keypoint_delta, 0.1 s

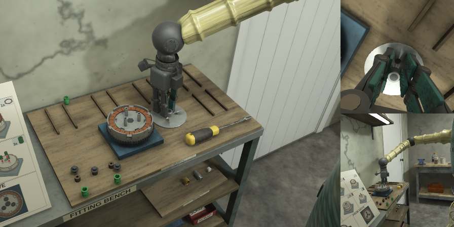R 26 710 860, 0 100 0, 64 0 77, 21. Base. Camera 747, 4 65 76, 100 -6 0

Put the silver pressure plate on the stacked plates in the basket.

R500491500505501507495501495 B500500500
